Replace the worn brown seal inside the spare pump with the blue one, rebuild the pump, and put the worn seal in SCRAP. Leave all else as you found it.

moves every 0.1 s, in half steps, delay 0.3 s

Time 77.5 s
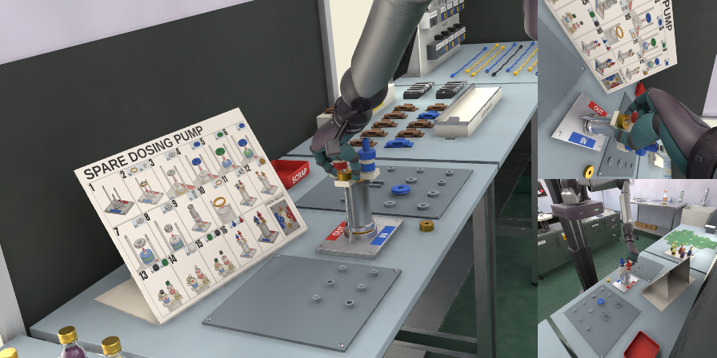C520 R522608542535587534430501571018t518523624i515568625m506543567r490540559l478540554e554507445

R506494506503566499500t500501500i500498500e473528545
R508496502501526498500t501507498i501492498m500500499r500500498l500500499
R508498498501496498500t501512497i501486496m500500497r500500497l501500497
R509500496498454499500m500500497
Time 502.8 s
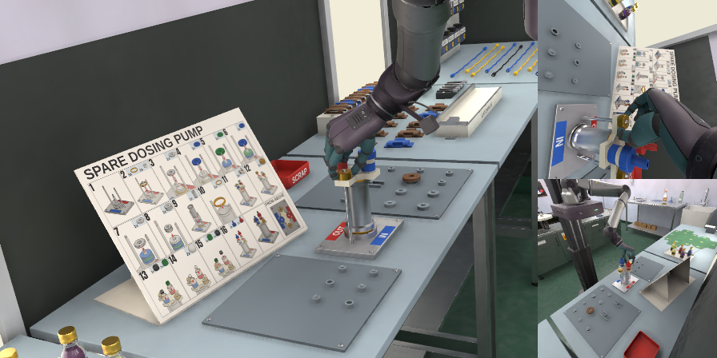C520 R523607542481586546408500461014t515527624i515567625m507544573r490541565l479539559e547516458

R489500503500628500500t503513497i502487496m500500497l500501498
R491500504500638500500m500500497r500500497l500500498
R494500506500640500500i501491497m500500497l500501498
R495502504498640499500t502516495i501491497m500500497r500501497l500501498
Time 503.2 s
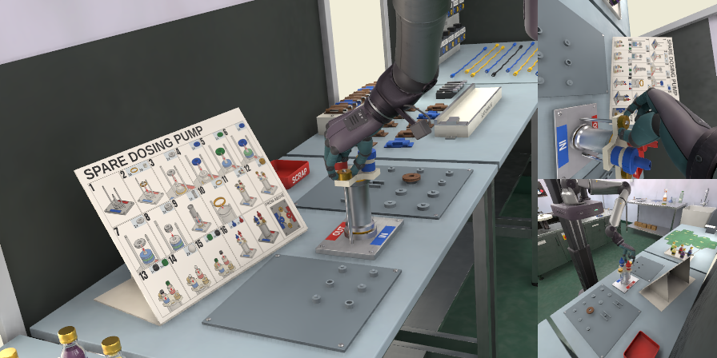C520 R522607542497586550400500494012t514527625i516564625m507544569r490540561l479539555e548504452

R497502505497642501500t502517495i501490497m500500497l500501498e498528504
R496502507497646501500m500501498
R499500511500636500500t503516496m500501498r500501499l500501499
R501498507501604498500
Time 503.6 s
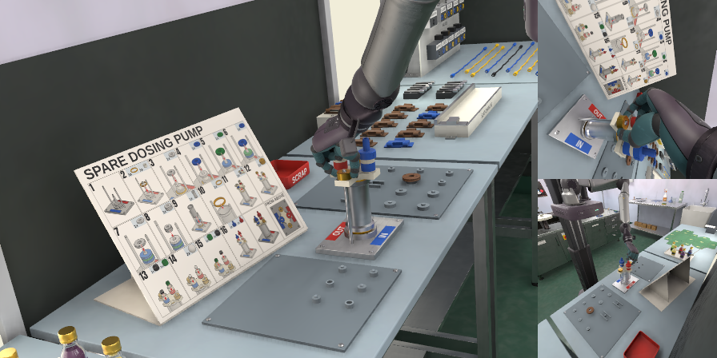C520 R522607543532587538424500565012t515527624i516563625m507544565r490541558l479540553e551501448

R504500505502566496500
Rt506517495r499501499
hold
R506502501500506500500
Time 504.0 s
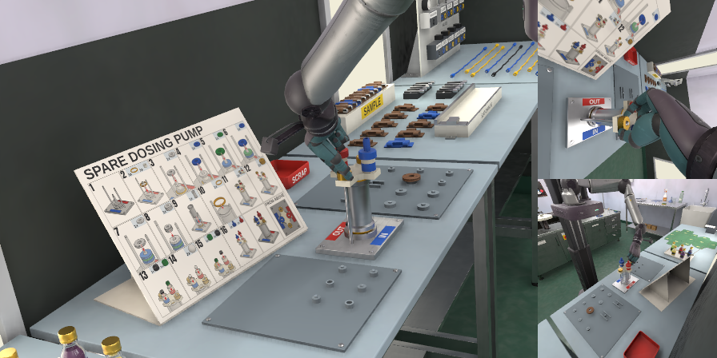C520 R521607543548587509481500598013t513527624i516564625m507545563r490542557l478541551e546506457

hold
Rt501515496i501487496r500501499
Rt501512497i501489497
R504500500500488500500t501505499i501495499
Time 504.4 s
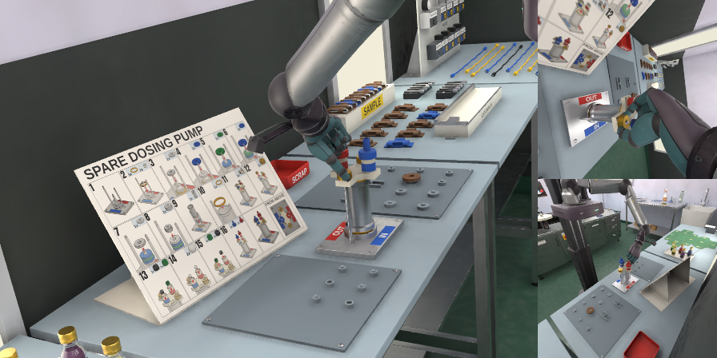C520 R522607542550586505491500600012t516529624i516565625m507545563r490542556l478542551e545506458

R505500498500468500500t501499500i501501500r500499500
R507500495500434500500t501497500i501503500
R508502493500400500500t500497500
R509500491500374500500i500502500
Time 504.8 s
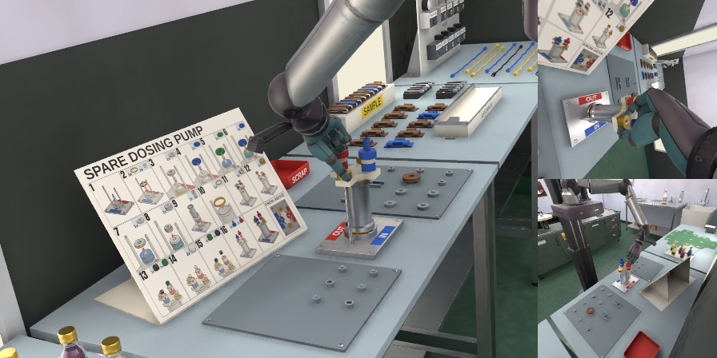C520 R522607542550587506490500599012t516528624i515566625m507545563r490543556l478542551e545506458

R511500492500362500500
R513496493500360500500t499499500m500499504r500500503l500499502
R514496492500360500500m500499506l500498504
R515498492499360502500t498504500i499497500m499499511r500498509l501498508e485546524
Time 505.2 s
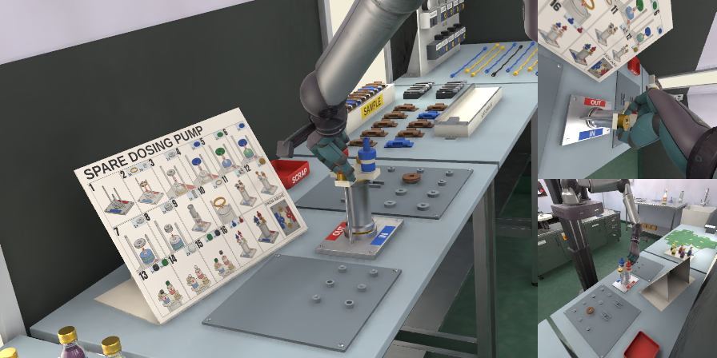C520 R522608543540586530439500580017t517525624i516569625m507545563r490542556l478542551e551502448

R515500492499358502500e483590536
R519500494497360501500t499504500i500497500e482624554
R519500494496392500500t500502500i501500500e487608550
R516500495496434500500t500506498i501496499m500500499r500501499l500500499e492570536
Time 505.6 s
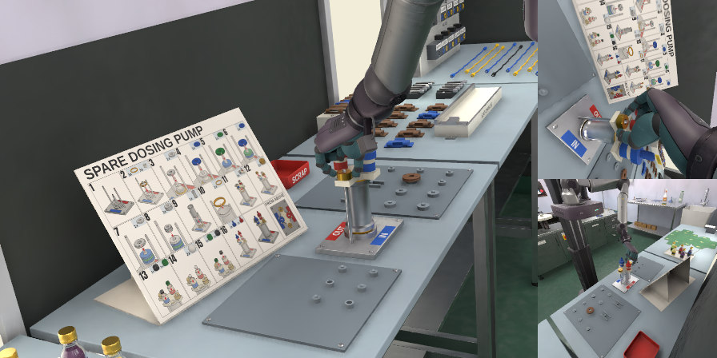C520 R522607543508586551401500515015t515526624i515568625m506543571r490540563l478539557e550506451

R508502498497476501500t500509498i501492498m500500497r500500497l500500497
R503502499499506502500t500510498i501490498r500500497
R496500500499548502500t500510498m500500497r500500497l501501497
R490500501500588500500t501511497i501489497m500500497r500500497e511408458
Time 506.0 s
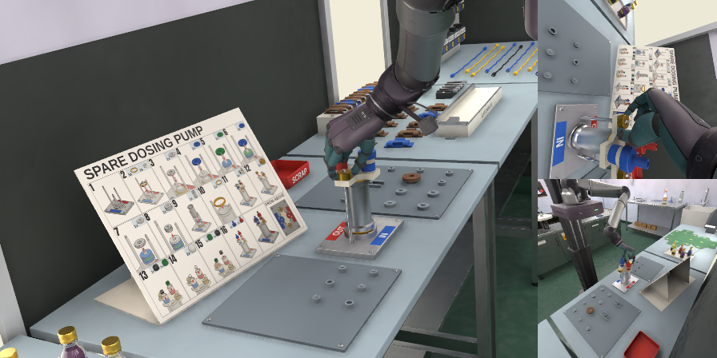C520 R523607542482586547407500463014t516527624i515568625m506543574r490540565l479539559e548518456

R489500503500618500500t502512497i501488497m500500497l501501498e518396455
R493500505500632500500t503515496i501488497m500500497r500500497l500500498e521410457
R493500505500638500500
R494500506500640500500t501515496m500500497r500501497l500500498
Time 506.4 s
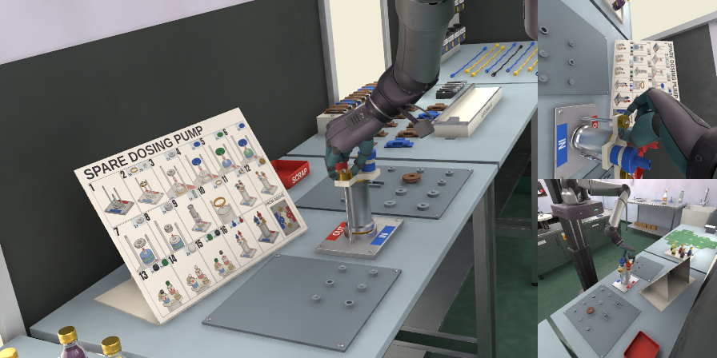C520 R522607542494586550401500488012t515527624i516565625m506543569r490540561l479540555e549507452

R494500506498642499500
R494500503497644501500i501491497m500500497l500501498e486538522
R494500506500644500500
R497498505500616500500t504515496m500501498r500501499l500501499
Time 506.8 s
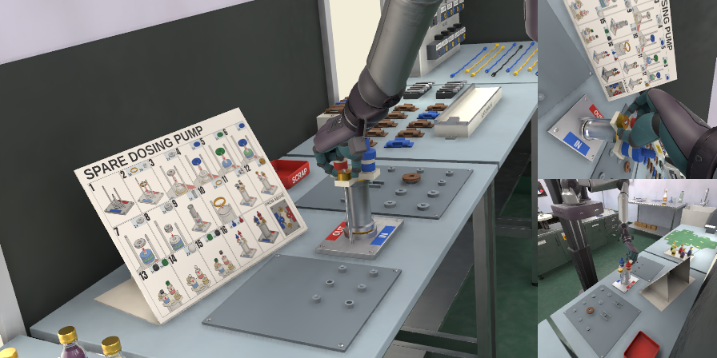C520 R522608543529586541419499559012t515527624i515563624m506544566r490541558l478540553e551501448

R502500505501578498500t504513497i501492498m500501499
R506500501501530498500t502505499i500497499m500500501
R505500498500486500500t500499500i500501500r500499501
R507500495500438500500t500496500i500503500
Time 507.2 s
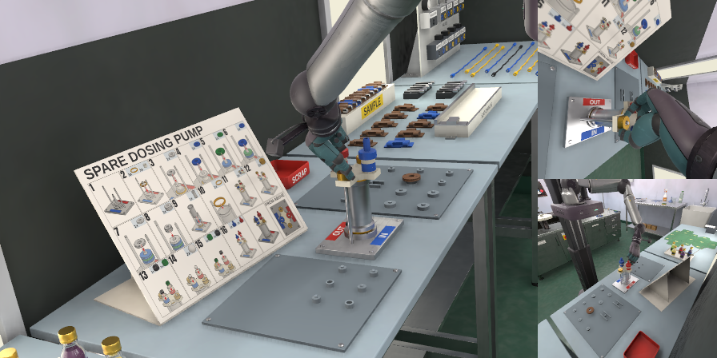C520 R521608543547587514472500596012t512527624i515564624m506544563r490541557l478541551e548506453

R508500493500400500500
R509500491500374500500t500498500l500499500
R509500491500364500500
R513496493502360501500
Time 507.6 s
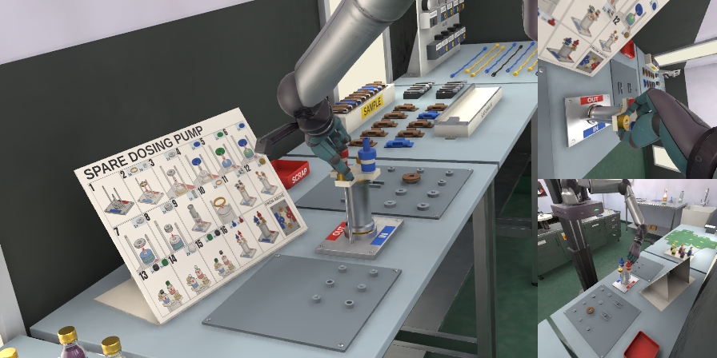C520 R522608543547587516468500595015t513525624i515566624m506544564r490541557l478542551e549505451

R513496493502360501500t501499500m500499503r500500502l501499503e487504520
R515496492499358502500t502505500i500499501m500500510r500500509l501498508e480542528
R518500492497358501500
R520500493496364498500i500498501
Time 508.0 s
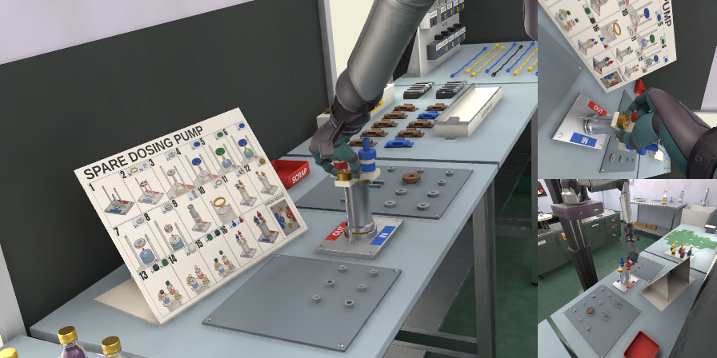C520 R522608543525586544413500549017t513524624i515568624m506544564r490541557l478541551e551500449

R519500494496398500500t501501500i500499500
R514500496496440500500t501505499i501495499m500500499r500500499l500501500
R508500498497480501500t501508498i501493498m500500497r500500497l501501498
R504502497499510502500t501510498i501490498e503492490
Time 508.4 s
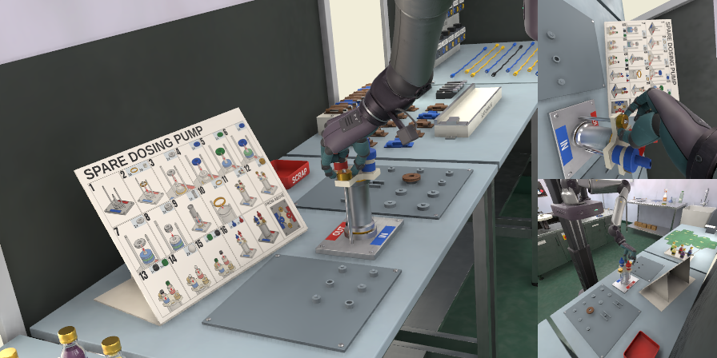C520 R522607542488586550403500476014t515526624i515567626m506544574r490540566l479539559e547514456

R496500498500554500500t501510498i501489497m500500497r500500497l501500497e512448466
R491500500500594500500t502511498i502488497m500500497r500500497
R490498501500624500500t503513497i502486496m500500497l500500498
R492498502500636500500t504515496m500500497r500500497l500500498
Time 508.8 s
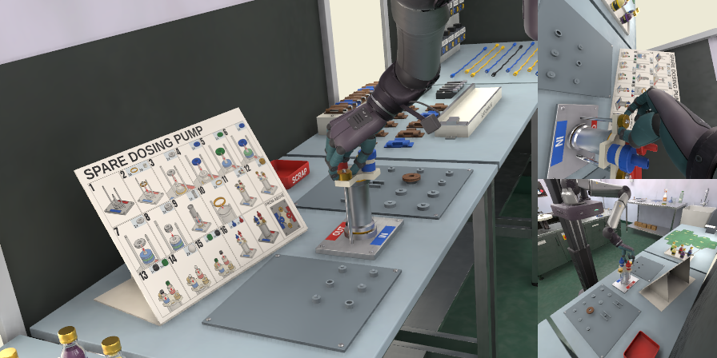C520 R523608542482586547406500465012t514528624i515567625m506544571r490540563l479540557e547514456

R494500503500640500500
R495500502497642501500i501490498m500500497r499500497l500501498
R496502500497642501500e506524494
R494500499497646501500i501492498m500500497r500501498l500501498
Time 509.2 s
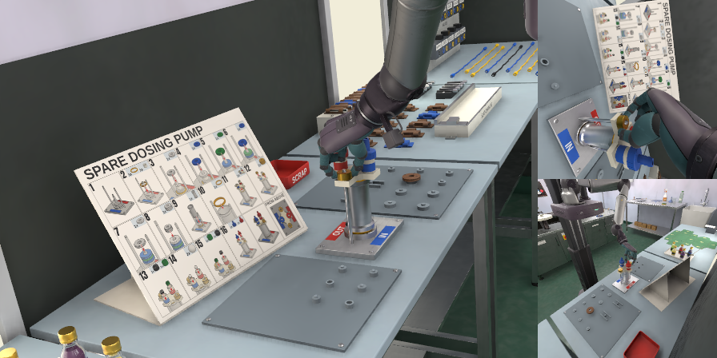C520 R522607543513586549404499527012t514526625i516563625m506544567r491540560l479540555e550500449

R494498503500640500500t506514496i501492497m500501498l500501498
R496498503501610498500t508512497i501493497m500501498r500501499
R501498503501574498500t509512498i500493498r499501499l500501499
Rt506511498r499502499
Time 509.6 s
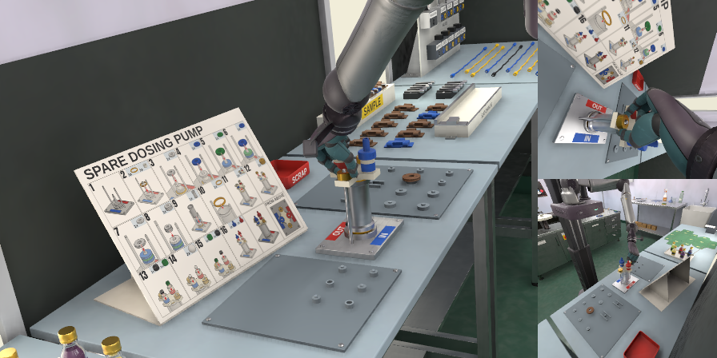C520 R522608543543587524451500587011t510527624i516564625m507544564r490541557l478541552e549504452

Rt501511497i501491498m500500501r500501500
Rt501512497i502489497l501500501
Rt502513497i502488497
Rt502514496i502487496
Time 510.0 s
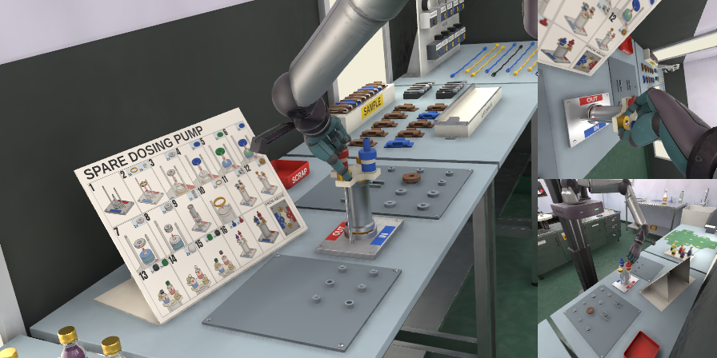C520 R522607543549587506489499599012t513528624i515565625m507545563r490542556l478542551e545507458

Rm500500499l500500499
R504500500500502500500
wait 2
R504500500498498499500t501513497i502488497r500501499
R505500498498484499500t501506499i501494499
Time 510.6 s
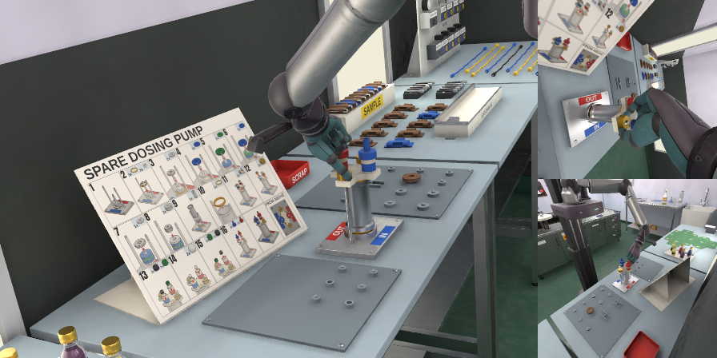C520 R522607543550587505491499600012t512528624i516564625m507545563r490542557l478542551e545507458

R506500497498462499500t500499500i500501500r500499500
R508502493499424502500t500498500i500503500r500499501
R509502491499390502500t499497500i500503500
R510500490500368500500
R510500490500360500500
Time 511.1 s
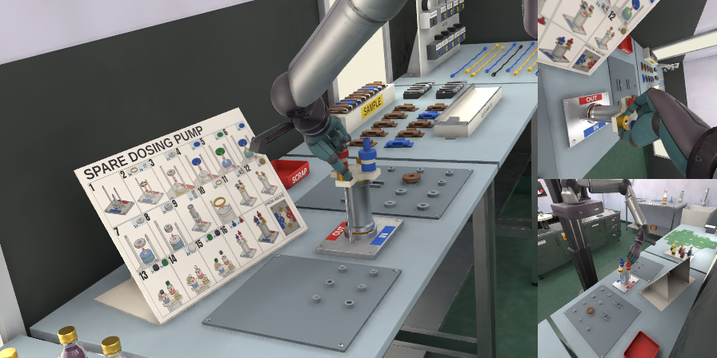C520 R522607543549586511479500598014t513526624i516566625m507545563r490542556l478542551e547505454

R512496491502358501500t501499500m500499502r500500502l500499501
R515496490499358502500t502499500i500501500m500499506r500500503l500498504e492518510
R516498491499360502500t503505500i499497501m500499511r500498509l501498509e489564521
R519500490498360499500i499497501e485600535
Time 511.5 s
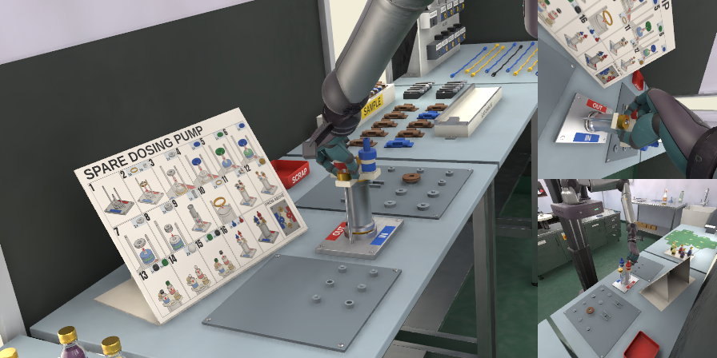C520 R522608543532586539422500562017t512524624i516568625m507545563r490542557l478542551e551501448

R520500493496370498500i500496500e484616550
R517500493496404498500t500503499r500500501l500500501
R514502496t500508498i501494498m500500498r500501498l500500498
R508502498497482501500t500508498i501492498m500500497r500500497
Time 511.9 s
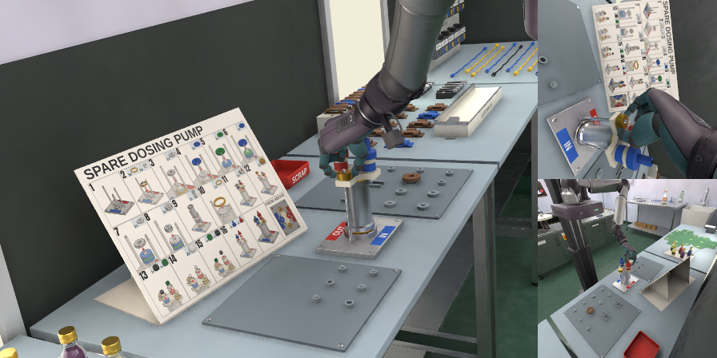C520 R522607543500586551400500500014t515526625i515566626m507543573r490540565l479539559e550508451

R504500497497514501500t501510498i502489497m500500497r500500497l501500497
R497500496499556502500t501510498i502487497m500500497r500500497
R493500496499594502500t502510498i502486496m500500497r500500497l500500498e513404455
R490500497499622502500t503512497i502486496m500500497r500500497l500500498e520394451
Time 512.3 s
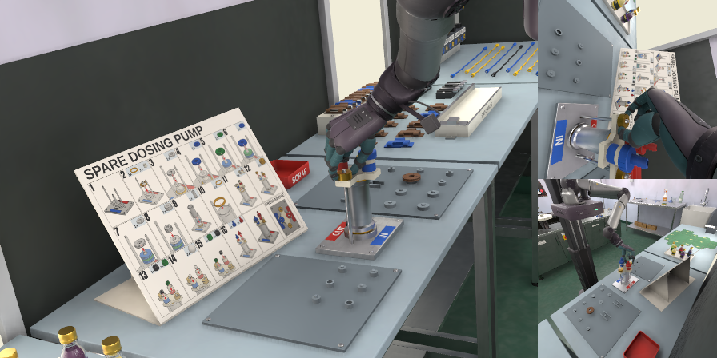C520 R523607542481586547408500461012t515529624i515567626m507544572r490540564l479539558e548518456

R491500500500634500500t504515496i502487496m500500497r500500497l500500498e520412459
R493500501498638499500
R494500499498640499500t505516496i501490497m500500497r500501497l500501498
R493498496497640501500
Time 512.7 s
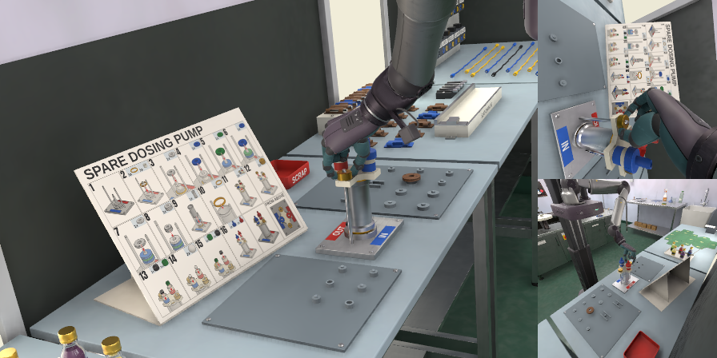C520 R522608542500586550400499500012t513527624i516564625m507544568r490540561l479539555e550507451

R491498495497644501500t507513496i500493498m500500497l500501498e483534527
R490498497499638502500t509511497m500501498r499501499e464536558
R492498498500610500500t512511497i500493498l500501499
R498500499501572498500t512511498i501493499r499501499l500501499
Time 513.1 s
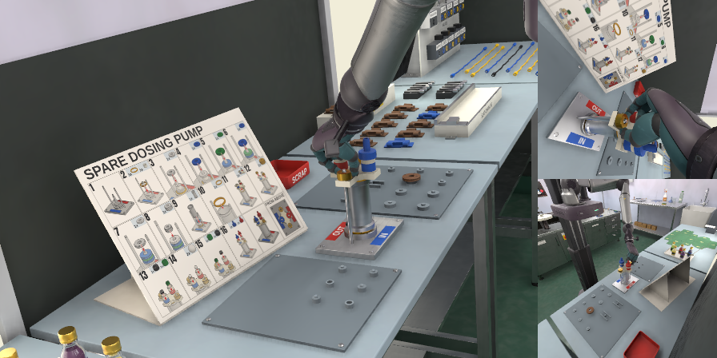C520 R523608544535586536428500570007t511530624i516561624m507544565r491541558l479540553e551502448

R494500499498538499500t507501501i500502501m499499511r500499509l501498508
Rt508501501
R497500501
R499500502500502500500r500500502
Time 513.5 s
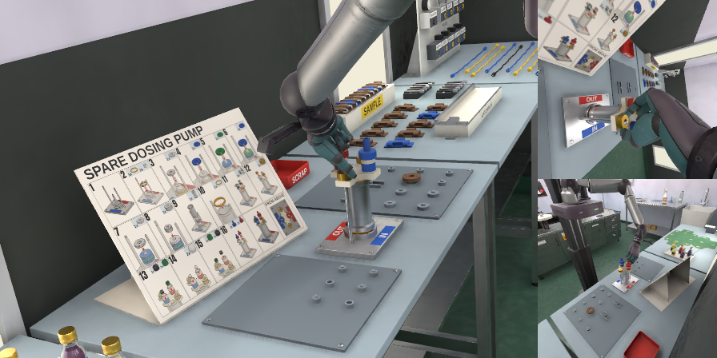C520 R523608543549587509484499599010t510529624i515563625m507545563r490542557l478541552e546506456

Rt503503499r500500501
Rt502503499i500497500
Rt501504499i500496500
Rt501502499i501498500
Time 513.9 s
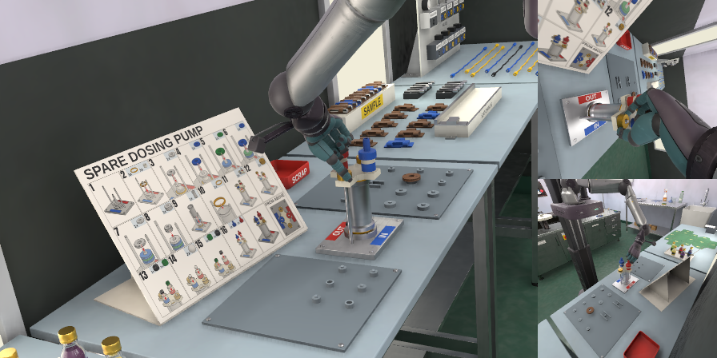C520 R522607542550586504492500600013t516527625i515567626m506543574r490541566l479539560e545507458

Rt500497499i500503500
Rt500497499i501504499
Rt499497499
Rt499498500i501504500
Ri500503500
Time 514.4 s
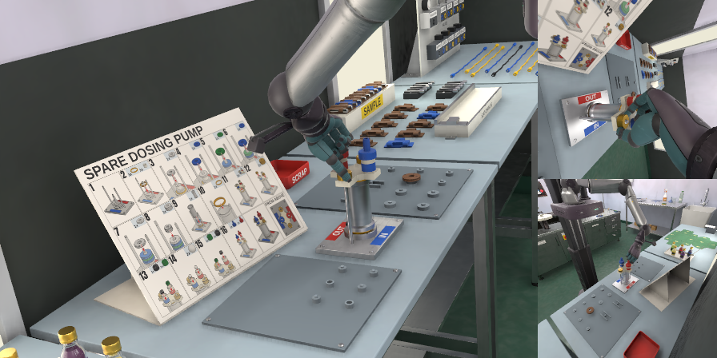C520 R522607542550586505492500600015t517526624i515567626m506543574r490541566l479539560e545507458

Rt499499501
Ri499503501
hold
R499492502
R493480501
R479460500
R469440499i500499500
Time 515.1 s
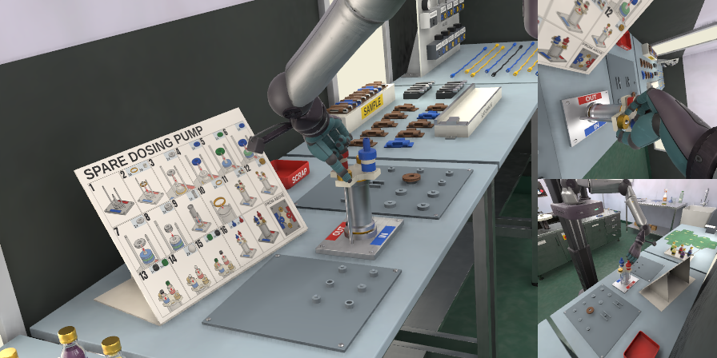C520 R522607542550586505491500600019t515523625i515571626m506543574r490541566l479539560e545507458

R461424497i500498500
R456416497499496502500
R468422496499484506500
R488438498499468511500
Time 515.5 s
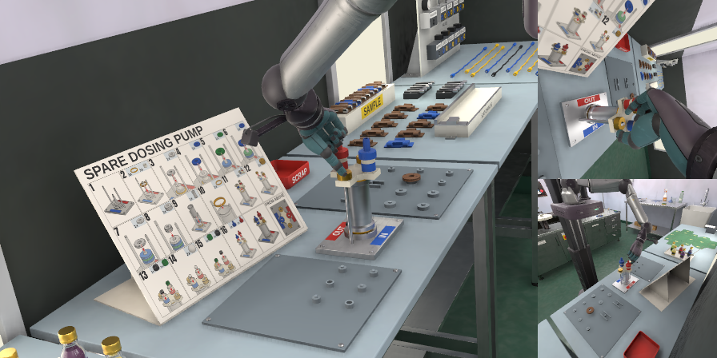C520 R519603542550587505491500600020t515523625i515572626m506543574r490541566l479539560e545504458

R511456497497452514500
R527468496495438518500
R535476499491430520500
R540480501491426520500
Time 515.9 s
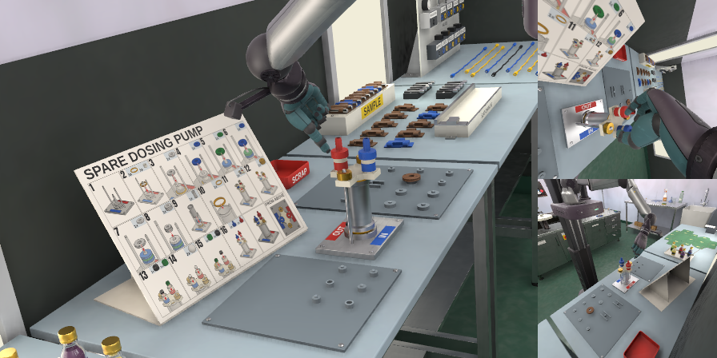C520 R513590542546588509481500598019t515523625i515571626m506543574r490541566l479539560e547492455

R541484504489426519500
R543484505488426518500
R542484507483426518500
R543484510481426517500
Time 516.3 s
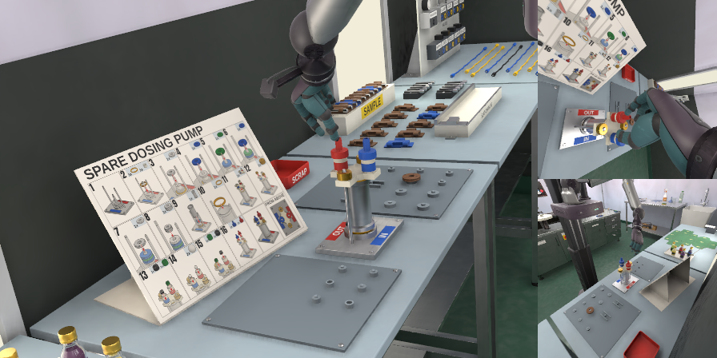C520 R517586542533592518450501587019t515523625i515571626m506543574r490541566l479539560e551480453

R544484524481426515500
R550486541479428514500
R557492567480436512500e513460723
R565498594481446510500e522484715
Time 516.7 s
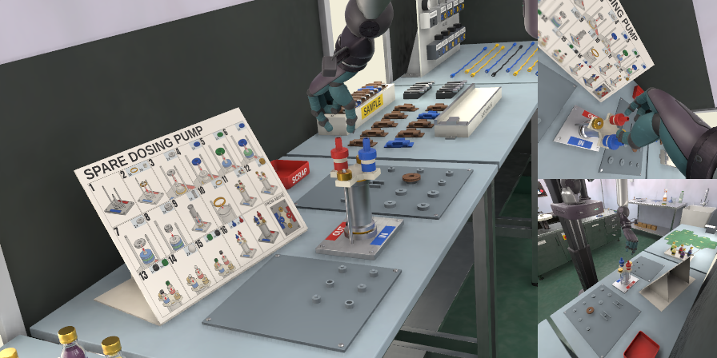C520 R524585544515597521417501556019t515523625i515571626m506543574r490541566l479539560e548456481

R570504613483456507500e529504698
R575508625485462503500e534518680
R578516629486468501500
R578526629488474500500
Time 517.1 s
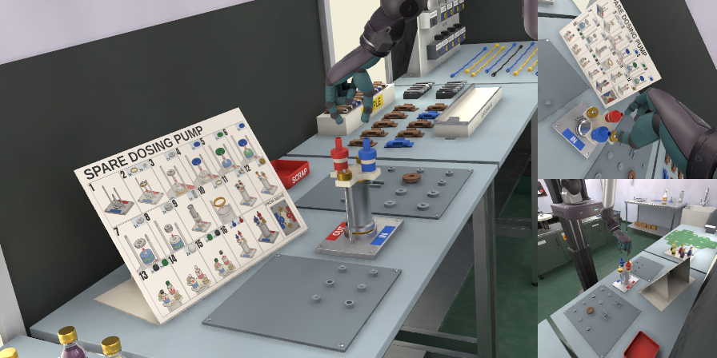C520 R532584555503599515403500524019t515523625i515571626m506543574r490541566l479539560e550452515

R578538625491480500500
R574550620491486500500
R570562613493494501500
R566572609496502500500e525594596
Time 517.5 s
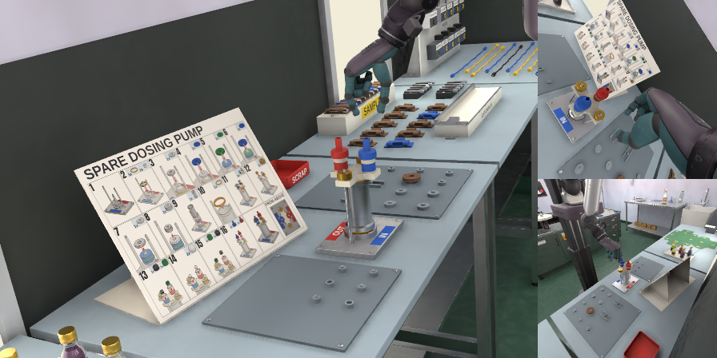C520 R541586573500600509400500508019t515523625i515571626m506543574r490541566l479539560e554455534

R563584602497510501500
R557592595498516499500
R554600589500520500500
R553602586500524500500
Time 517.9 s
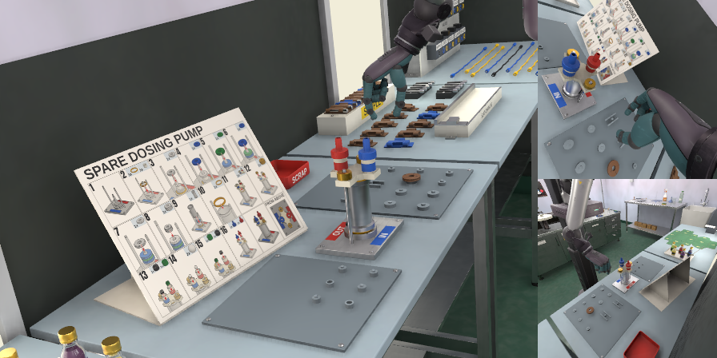C520 R554597594500600504400500503019t515523625i515571626m506543574r490541566l479539560e560472556

R552600581502524501500
R547594576502524501500
R539580562502520501500
R530560549502516501500
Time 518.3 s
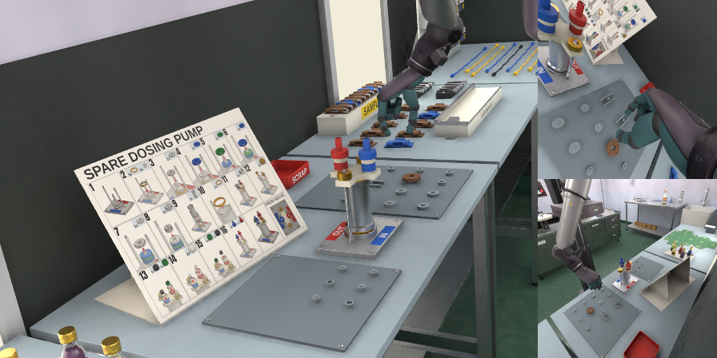C520 R562613608501600503401500514019t515523625i515571626m506543574r490541566l479539560e566489568

R519538531
hold
hold
R503502499
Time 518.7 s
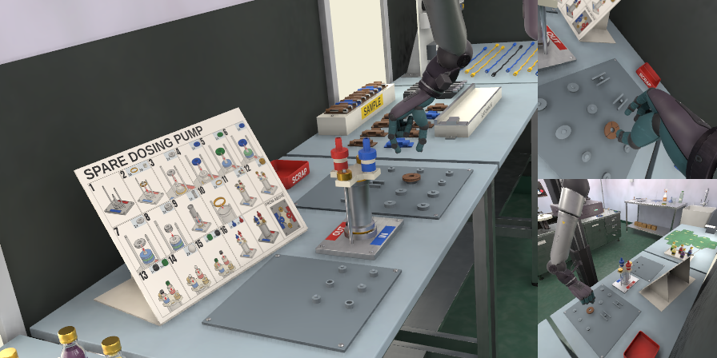C520 R568624618501600503403500524019t515523625i515571626m506543574r490541566l479539560e572499572

hold
hold
hold
hold
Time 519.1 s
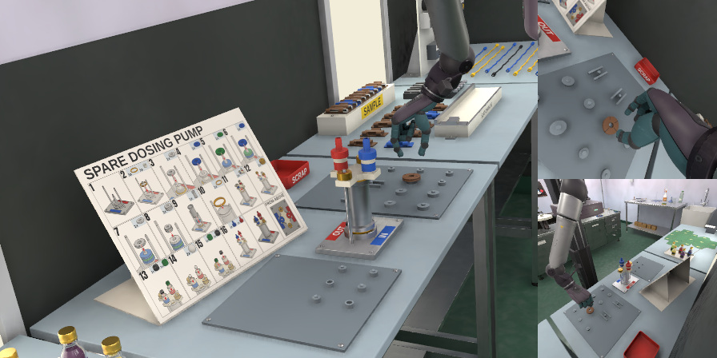C520 R569627620501600503403500526019t515523625i515571626m506543574r490540566l479539560e573502574

R500498496
hold
hold
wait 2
Rt500499500i500502500m500500502
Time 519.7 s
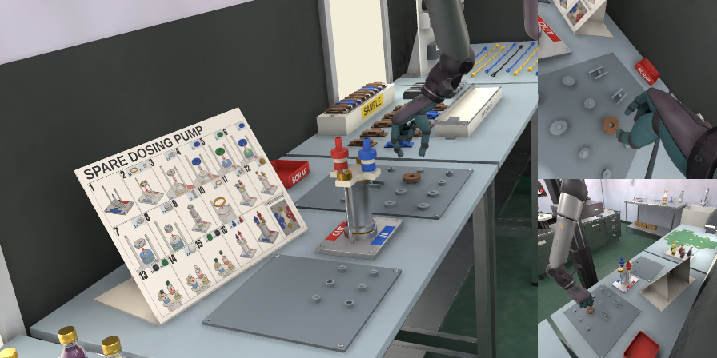C520 R569627620501600504403500526019t515523625i515571626m506543574r490540566l479539560e573501574

Rt499491501i501511501m500501513
Rt499478501i503522501m499514535
Rt500471499i507528499m498545546
Rt501475497i506523497m500554535
Ri505512497m502544514
Rm502524501
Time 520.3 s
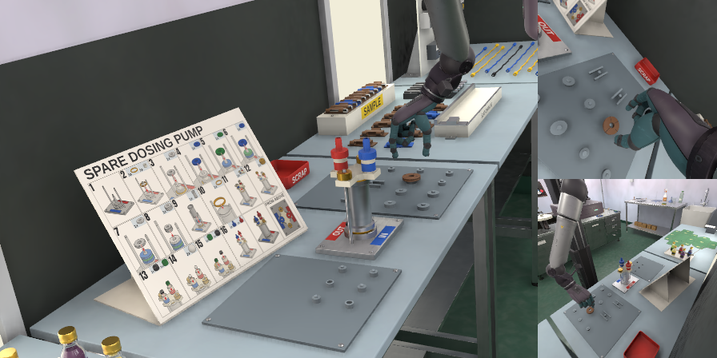C520 R569627620501600503403500526046t514508626i517588627m505550601r490541566l479539560e573501573

hold
hold
hold
hold
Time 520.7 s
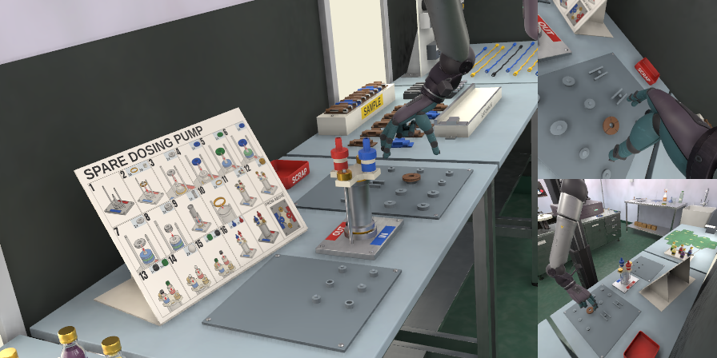C520 R569627620501600503403500526096t515488623i523605624m506605625r490541566l479539560e573501573

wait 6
R499506497t500506501i500496501m500496500
R499514497t500517501i500484501m500487500
R499522497m500487500
R499526497t499513500i500488500m500487500
R499532497t499507500i500489500m500488500
R499536497t500508500i500494500m500489500
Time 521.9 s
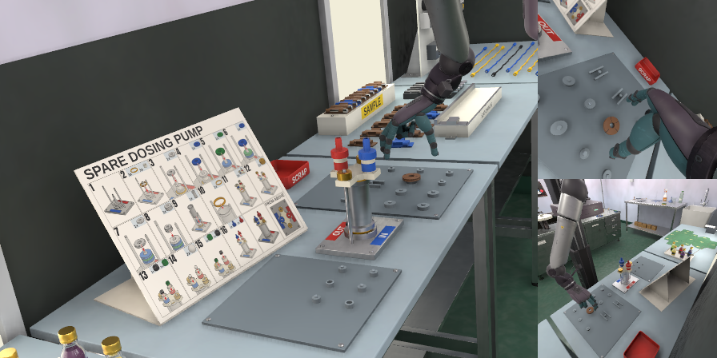C520 R569628620501600503403500526081t516500624i523594626m506597625r490540566l479539560e573503574

R499534497t500506500i500495500m500495500
R501532498t500502500i500499500m500500501
R501526498t500505500i500496500m500498500r500500499l500500499
R501522498t500499500i501500500m500499500r500499500l499500500
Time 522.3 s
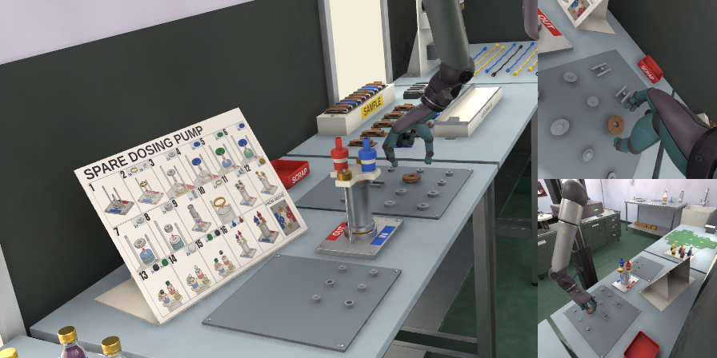C520 R569634620501600503403500526057t515511624i523583625m506582625r490541566l479539560e574508574

R501518498t500504500i500498500m500497499r500500499l500500499
R501514498t500499500i501500500m500499500r500500501l501500500
R501512498i500499500l501500500
R501510498i500501500
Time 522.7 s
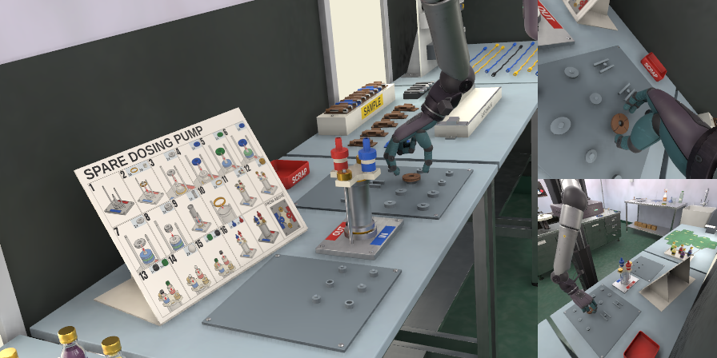C520 R569638619501600503403500526052t515514624i524580625m506581625r490540566l478539559e576512574

R501508498
R501508498t500506500i500494500m500494500
R501508498t500512500i500488500m500488500
R501508498t500512500i500488500m500488500
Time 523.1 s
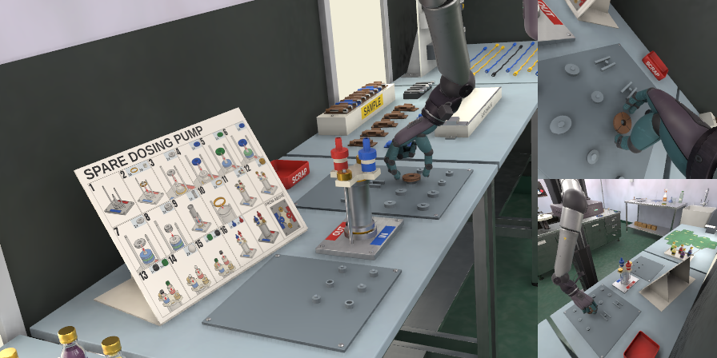C520 R569640619501600503403500526052t515514624i524580625m506580625r490540566l479539559e576513574

Rt500501500i500499500m500499500
Rt500505499i499500499m500500499r500500498l500500499
Rt501510498i499498499m500498498r500500497l500500497
Rt501510498m500496498r500500497
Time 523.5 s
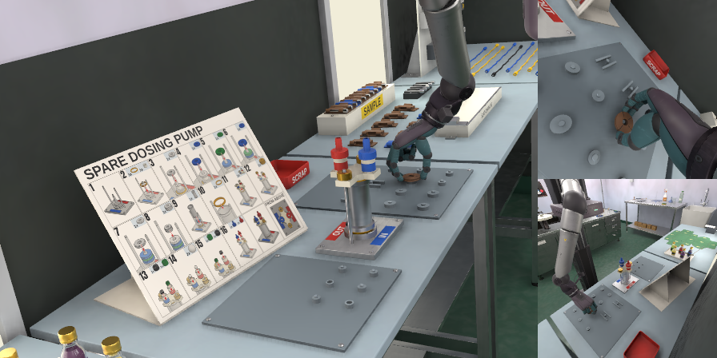C520 R568642620500600504403499526037t515520625i524571626m506572626r490540566l479539559e576515574

Rt501511498i500494499m500493498r500500497l501500497
Rm500493499r500500497
Rt500510498r500500497l501501498
Rr500500497l500500498
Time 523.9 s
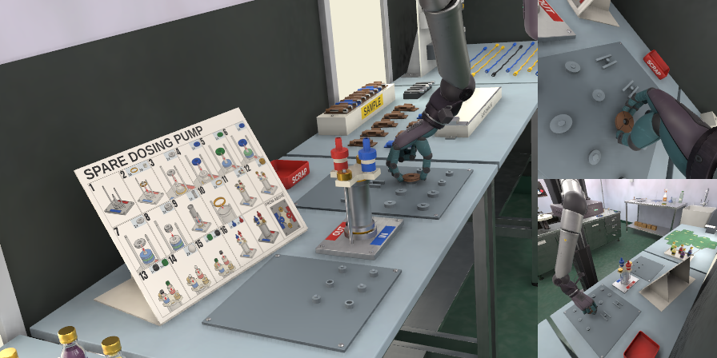C520 R569642620501600503403500526037t515521624i524573625m506573625r490540563l479539556e577515574

R501494498
R501486498r500501497l500500498
R501466498
R501442498
